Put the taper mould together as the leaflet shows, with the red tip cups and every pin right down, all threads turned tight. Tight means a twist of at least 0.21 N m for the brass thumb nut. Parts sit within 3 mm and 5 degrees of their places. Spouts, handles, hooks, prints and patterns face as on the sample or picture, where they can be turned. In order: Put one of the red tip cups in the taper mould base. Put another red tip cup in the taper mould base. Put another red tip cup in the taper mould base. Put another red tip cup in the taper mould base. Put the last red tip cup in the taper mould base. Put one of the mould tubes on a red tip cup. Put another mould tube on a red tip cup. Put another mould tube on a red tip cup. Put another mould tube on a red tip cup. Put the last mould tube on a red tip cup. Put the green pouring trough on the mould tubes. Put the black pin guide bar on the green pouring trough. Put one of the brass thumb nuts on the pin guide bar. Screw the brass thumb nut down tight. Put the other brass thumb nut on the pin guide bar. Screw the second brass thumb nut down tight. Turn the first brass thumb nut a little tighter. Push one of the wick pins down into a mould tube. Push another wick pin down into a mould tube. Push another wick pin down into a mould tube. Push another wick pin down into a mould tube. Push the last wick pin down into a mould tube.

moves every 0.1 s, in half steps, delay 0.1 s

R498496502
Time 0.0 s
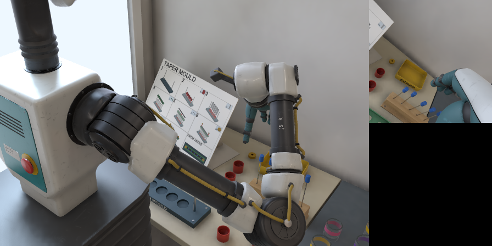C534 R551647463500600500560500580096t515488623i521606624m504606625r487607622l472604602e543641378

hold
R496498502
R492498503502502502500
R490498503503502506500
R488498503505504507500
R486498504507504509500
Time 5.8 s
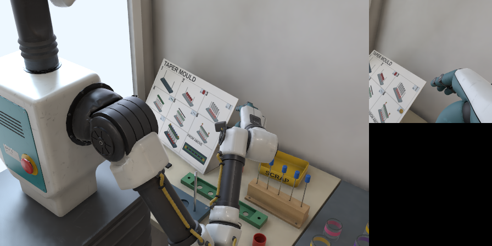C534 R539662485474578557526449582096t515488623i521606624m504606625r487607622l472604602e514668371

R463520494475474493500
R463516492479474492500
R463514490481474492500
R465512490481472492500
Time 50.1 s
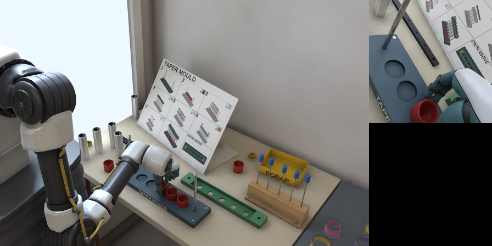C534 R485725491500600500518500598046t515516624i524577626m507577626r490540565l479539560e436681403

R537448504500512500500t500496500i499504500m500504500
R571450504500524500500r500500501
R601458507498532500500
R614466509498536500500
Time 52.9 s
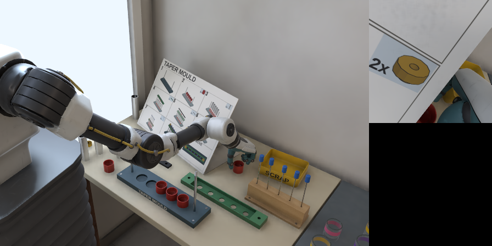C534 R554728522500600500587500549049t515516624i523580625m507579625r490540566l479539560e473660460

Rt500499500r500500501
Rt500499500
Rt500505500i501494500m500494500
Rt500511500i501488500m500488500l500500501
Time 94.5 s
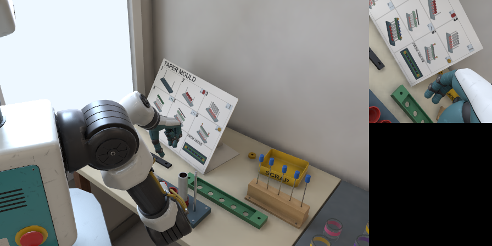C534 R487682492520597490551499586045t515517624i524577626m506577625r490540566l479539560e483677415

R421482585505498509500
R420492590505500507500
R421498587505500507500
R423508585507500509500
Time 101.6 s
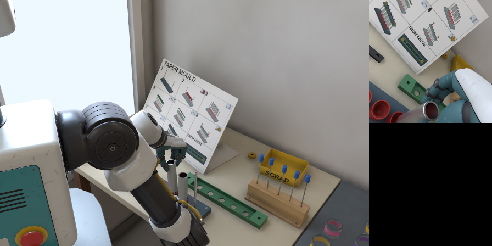C534 R493696484509599493564500577021t515529624i525564626m506565625r490543556l478541551e501675397

hold
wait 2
R496498502
hold
hold
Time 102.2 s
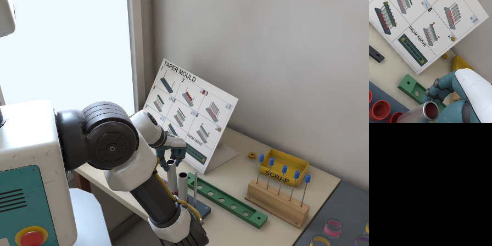C534 R493696484508599493564500576021t515529624i525564626m506565625r490543556l478541551e500675398

R498498500
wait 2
R496500500
R494504501
R494508501
R494510501500500498500
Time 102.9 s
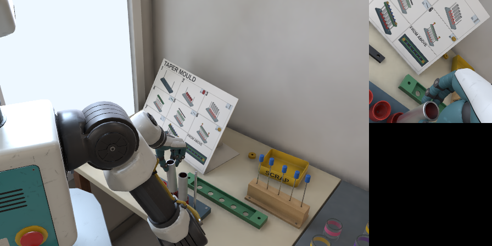C534 R492697484509599493564500577021t515529624i525564626m506565625r490543556l478541551e499676397

R494508501
R492504503
R494502503502500500500
R496502500502500502500
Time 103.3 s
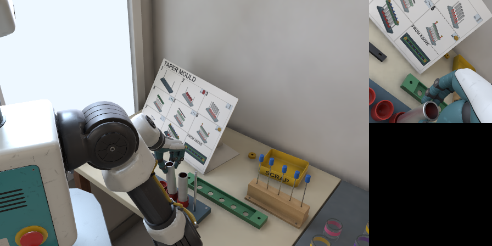C534 R492699485509599493564500576021t515529624i525564626m506565625r490543556l478541551e497677397

R502502496504500504500
R505502493507500507500
R509504491507500509500
R509504491507500509500
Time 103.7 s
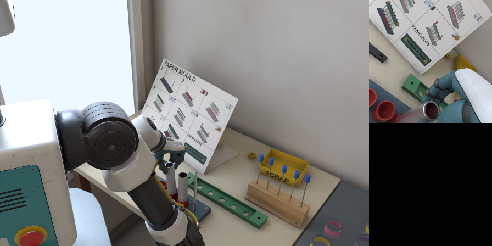C534 R492700484506600496564499577021t515529624i525564626m506565625r490543556l478541551e502674394

R507506491507500507500
R502510496
R498514498
R498518498500500502500
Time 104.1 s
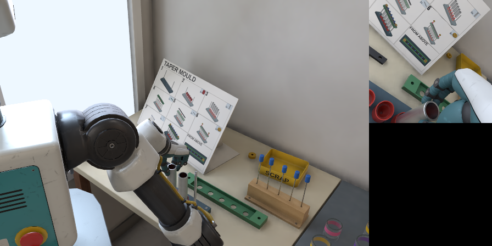C534 R494701483502600500564498576021t515529624i525564626m506565625r490543556l478541551e508672392

R500520498
R500518498
hold
R496498500
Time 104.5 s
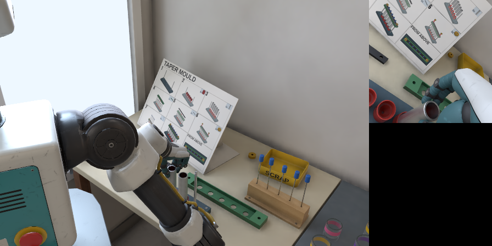C534 R494702483501600501564498577020t515529624i525564626m506564625r490543556l478541551e509671391

hold
hold
hold
hold
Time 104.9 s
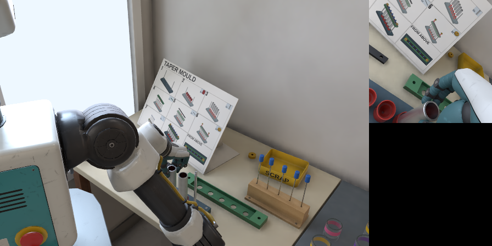C534 R494702483501600501564499577021t515528624i525564626m506564625r490543556l478541551e508671391

Rt504529489m500487495
Rt502517495i498491497m500493497
R498498500t500502500i500499500m500499500
Rt500498500i500502500m500502500
Rt500496500i500504500m500504500
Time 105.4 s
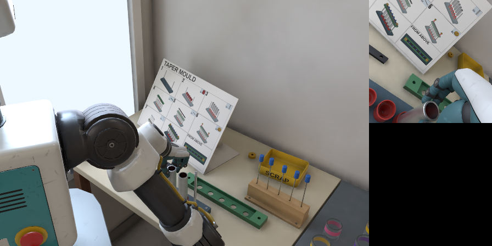C534 R494702483501600501564499577023t515527625i525565626m506565625r490543556l478541551e509671391

Rt500492500i500509500m500508500r500499502l500499501
Rt500493500i499508500m500508500r500498504l500499503
Rt500496500i499504500m500504500r501497505
Rr500499506l501499505
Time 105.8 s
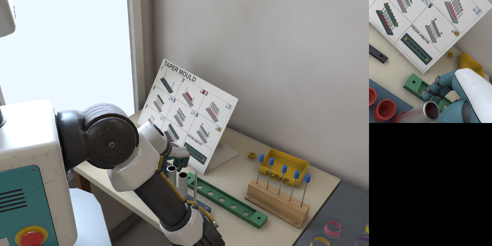C534 R494702483501600500564499577039t515520625i524574626m507574625r490541558l478540553e508671391

Rt500501500
Rr500500504l500500503
Rl500500502
Rr500500502
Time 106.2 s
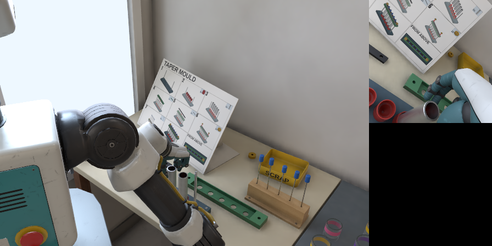C534 R494702483501600500564499577038t515520625i524574626m507574625r490540565l478540558e508671391

Rl501500501
R496494500r500500501l501500501
R496478500
R496458504t500496500i500504500m500504500
R489452525500494500500
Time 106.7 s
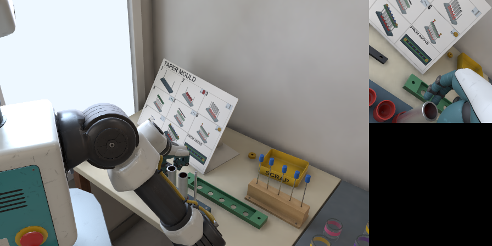C534 R493699483501600501564499576040t515520625i524574626m507574625r490540566l479540559e510670392

R478460553498486500500
R469480582498480500500
R461494603500476500500
R456506610500476500500
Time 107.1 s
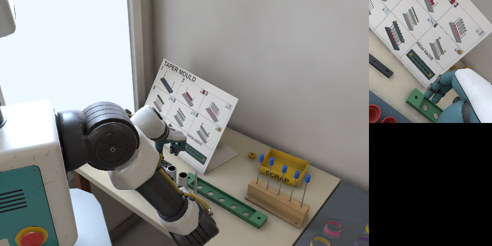C534 R489694496501600500555500583046t515516625i524578626m507577625r490540566l479540559e502673405

R452506608500476500500
R447506605500476500500
R443506601502476500500
R436506594502476500500
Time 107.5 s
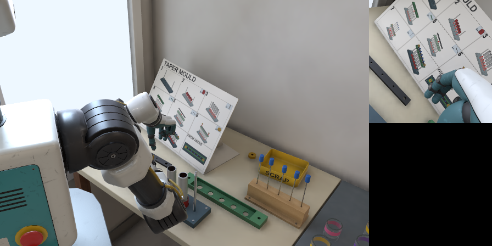C534 R479696517501600499541501591046t515516625i524578626m507577625r490540566l479540559e485675421

R430506589502476500500
R423506585502476500500
R417508582502476500500
R412508576502478500500
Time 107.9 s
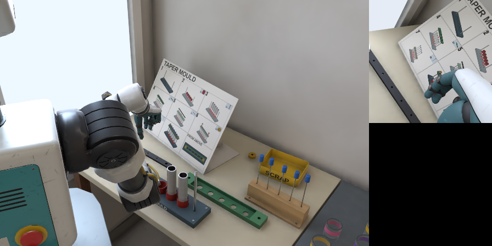C534 R465697534501600499526501596046t515516625i524578626m507577625r490540566l479540559e469670434

R410508573502478500500
R407508571502476500500
R409508567502476500500
R418508558502480502500
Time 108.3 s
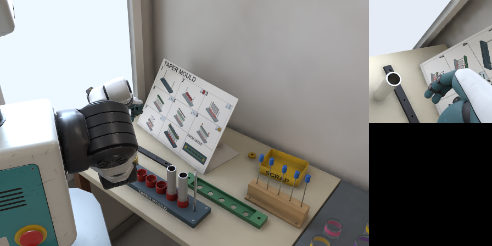C534 R448699548501600499511500599046t515516625i524578626m507577625r490540566l479540559e456661445

R427508549500482502500
R446506534500486502500
R460504523502490500500
R477502511
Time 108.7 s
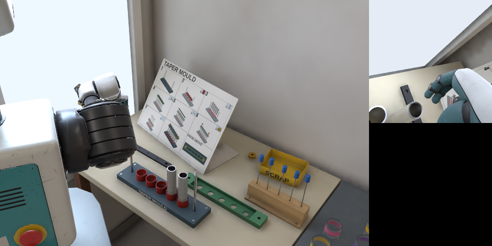C534 R437701556500600499501501600046t515516625i524578626m507577625r490540566l479540559e448652452

hold
hold
R500496496500500500500
hold
R500502496
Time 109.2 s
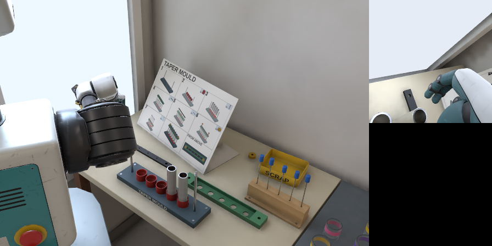C534 R435701557500600500501500600046t515516625i524578626m507577625r490540566l479540559e447651453

R502514496
R501526494
R501530494
R500528496500500502500t500504500i500498500m500499500
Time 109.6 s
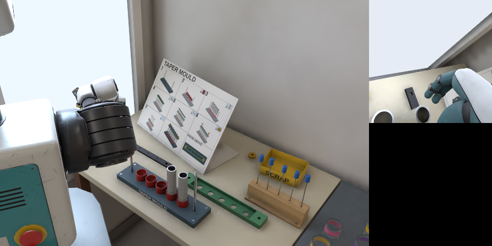C534 R436706556500600500501500600046t515516625i524578626m507577625r490540566l479540559e448651453

R500524496t500509499i499496499m500497499r500500499l500500499
R500516498t500504500i500498500m500499500r499500500l500500501
Rt500499500i500499500m500498500r500500501
Rr500500501
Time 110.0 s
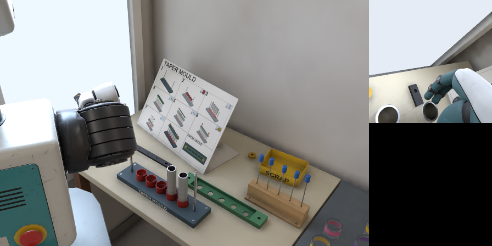C534 R436710556499600500501500600039t515522624i524575626m507576625r490540566l479539559e448651453

hold
R500496496t500511500i500489500m500490500
Ri500488500m500489500
Rt500512500i500487500m500488500
Rt501504499i500498499m500500499r500500499
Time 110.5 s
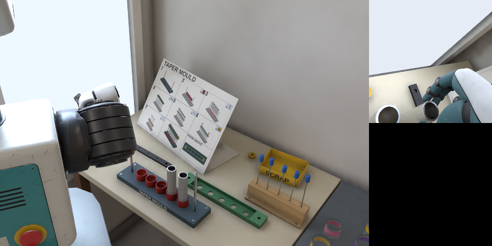C534 R436710556499600500501500600024t515527625i524566626m507566625r490540567l479540560e448651453

Rt502515495i499494497m499497497r500500497l500500498
Rt503525491i498490496m499492496
Rt502523492r500500497l501500497
Rt502519494i498487497m500490497r500500497
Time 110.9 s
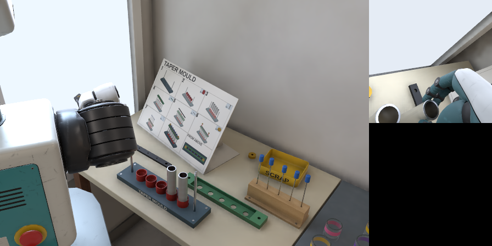C534 R436710556499600500501500600022t515530624i524567625m506566624r490540564l479540558e448651453

Rt502517494m500491497r500500497l501501498
Rr500500497l500500498
Rm500492497r500500497l500500498
hold
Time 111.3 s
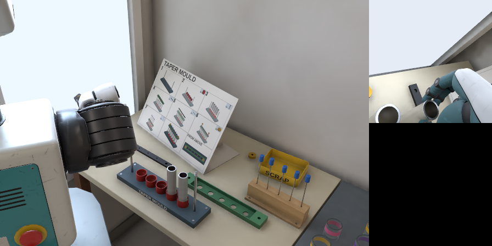C534 R436710556499600500501500600022t515529624i524566626m506565625r490540561l479540555e448651453

Rt502519494i498489496r500501497l500501498
R500494496
hold
Ri498489497r500501498l500501498
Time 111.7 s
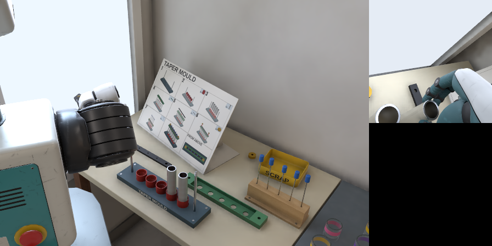C534 R436710556499600500501500600022t515529624i524566625m506565625r490541558l478541553e448651453

R500494496
hold
Rr499502499
R502494496
R509484491
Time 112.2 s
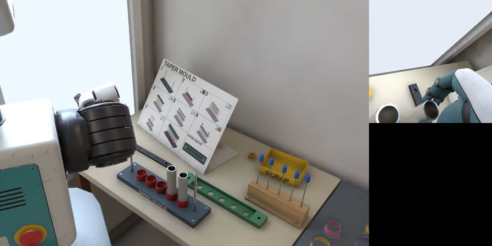C534 R436710556499600500501500600022t515529624i524566625m506565625r490543556l478542551e448651453

R522472481500504498500
R550468464500510498500
R578474445498518496500t502520494i498488496
R597478431498522496500t503523493i498486496m500491497
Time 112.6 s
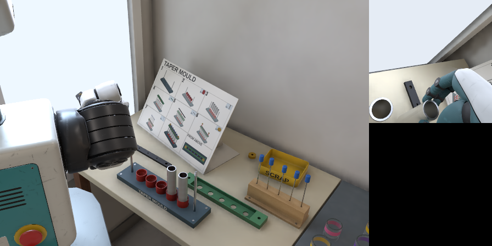C534 R442706552500600500505500600022t515529624i524566625m506565625r490543555l478542551e454660446

R600474426497522494500t503526491i498485495m500489496
R596470423497522494500t503527490i498484495
R589468419497522494500
R578466411498522496500
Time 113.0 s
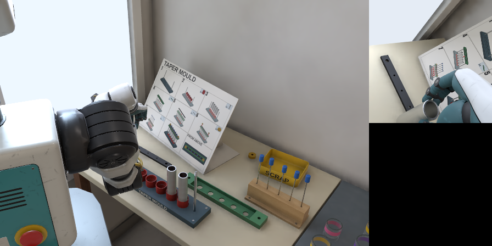C534 R461702538503600498519501598021t515529624i524566625m506565625r490543555l478542551e467670435

R570466404498522496500
R558466395495522494500
R550468390495522494500
R541474387495522494500
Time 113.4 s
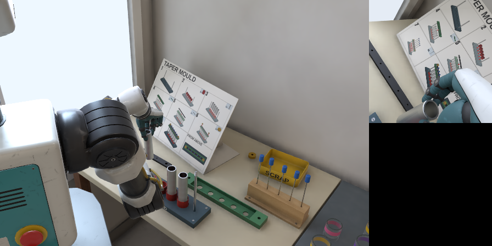C534 R475696519506600496533502594021t514529624i525566625m506565625r490543555l478542551e480675422

R537484383498522496500
R532494392498522496500
R525502405498518496500
R517510434498514496500
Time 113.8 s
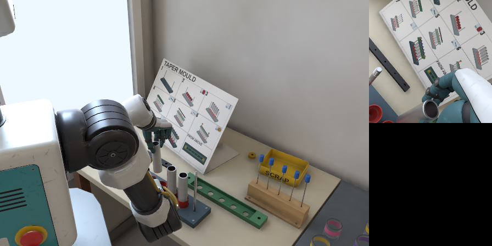C534 R482693498507600494546502589021t514529624i525566625m506565625r490543555l478542551e489678407

R508518461
R502514484
hold
R498498500498500500500
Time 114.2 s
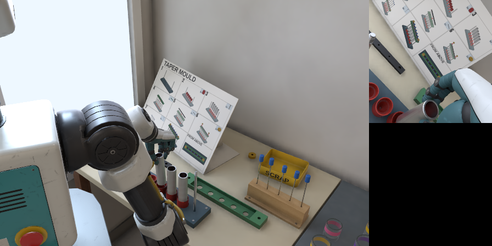C534 R484696491508599493550502587021t514529624i525566625m506565625r490543555l478542551e490678402

Rt505526490
hold
R498500500500500498500
R496504500502500498500
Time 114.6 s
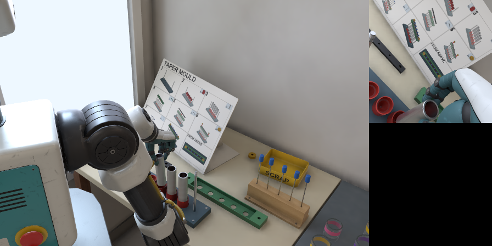C534 R484696491508599493550502587021t516529624i525566625m506565625r490543555l478542551e490678403

R496508500
R494510501502500498500
R494508503502500498500
R492504503502500498500
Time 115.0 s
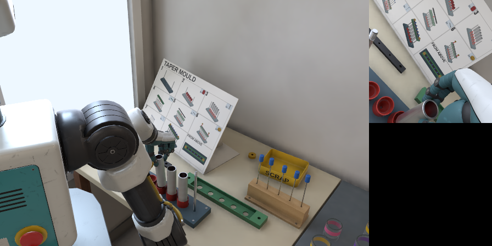C534 R483699491509599493550501587021t516529624i525566626m506565625r490543555l478542551e488679401

R494502503
R498502500502500502500
R502502498504500504500
R505502493507500507500
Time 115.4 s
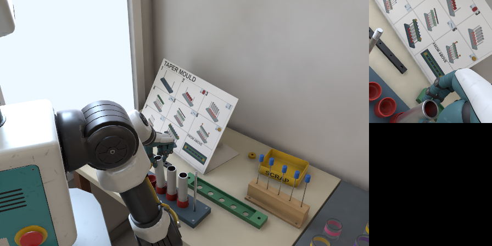C534 R483700492509599495550500587021t516529624i525566626m506565625r490543555l478542551e488679401

R509504489507500507500
R509504489507500509500
R507506491507500507500t503525490i497483494
R502510496505500506500
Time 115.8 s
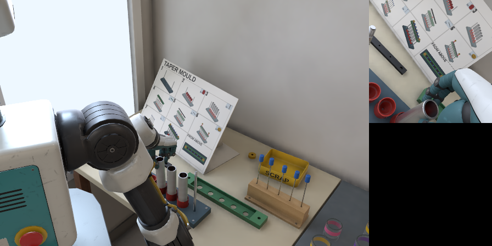C534 R484700490504600499550498586021t516530624i525566626m506565625r490543555l478542551e496677397

R500514498
R498516498500500502500
R500518498
R500516498500500502500
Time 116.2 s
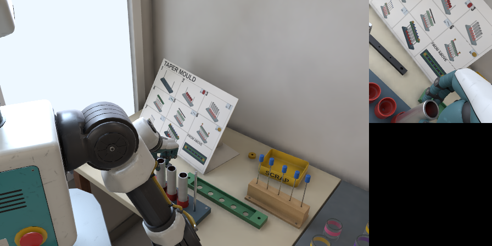C534 R485702490502600502550497586021t515529623i525566625m506565624r490543555l478542551e497676395

hold
R498510498
R498498502
R496498500
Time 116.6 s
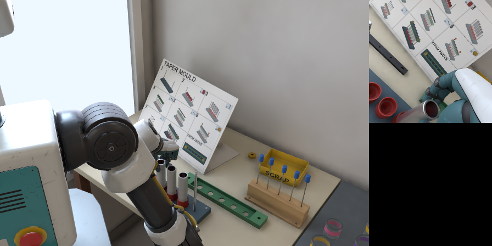C534 R485702490502600503550497586021t515529623i525566625m506564624r490543555l478542551e498676394

hold
hold
hold
R498500500
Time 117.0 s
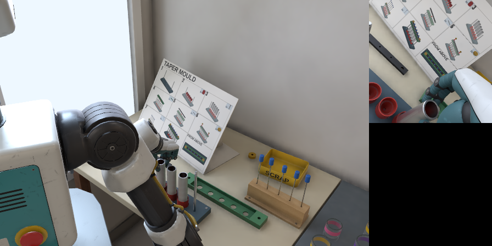C534 R485702490502600502550498586021t515529623i525566625m506564624r490543555l478542551e498676395

R498500500498500498500t503519495i497488497m500493498
Rt501506499i499497499m500498499
R496498500t500499500i500501500m500501500
Rt500497500i501503500m500503500
Rt500495500i500505500m500505500
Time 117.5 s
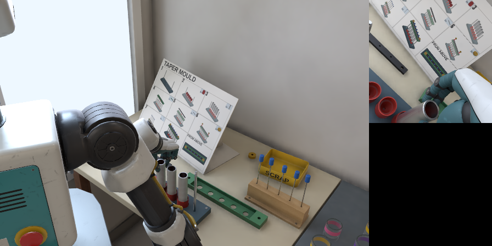C534 R485702490502600501550498587024t515527624i525567625m506566625r490543555l478542551e497677395

Rt500493500i499507500m500508500r500499502l500500503
Ri499504500m500506500r500498506l501498505
Rt500497500r500498504l500499503
Rr500499506l501498505
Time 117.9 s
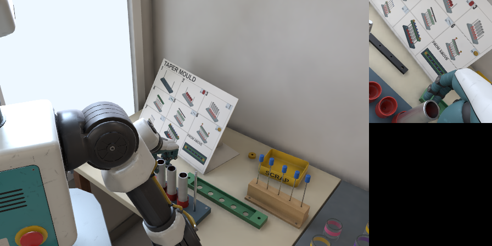C534 R485702490502600501550498586038t515520624i524573625m506573625r490541560l478540555e497677395

Rr500499505
Rr500499505
Rr500500502l500500502
Rr500500501
